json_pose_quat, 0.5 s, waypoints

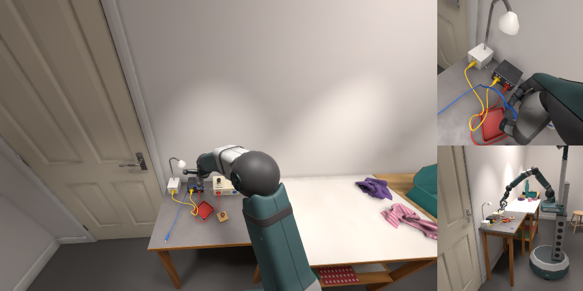R 575 244 195, -30 17 -94, 95 0 -30, 1, tips 18 35 106, 19 58 108, 6 45 63. Base. Camera 29 168 827, 84 -5 -54, -6 -100 0
{"arm": {"position": [0.575, 0.244, 0.195], "rotation": [0.167, -0.704, -0.689, 0.047], "gripper": 0.001, "thumb": [0.018, 0.035, 0.106], "index": [0.019, 0.058, 0.108], "middle": [0.006, 0.045, 0.063]}, "base": [0.000, 0.000, 0.000]}

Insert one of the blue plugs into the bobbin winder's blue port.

{"arm": {"position": [0.626, 0.126, 0.173], "rotation": [-0.003, -0.447, -0.878, 0.174], "gripper": 0.000, "thumb": [0.018, 0.042, 0.103], "index": [0.020, 0.049, 0.103]}}
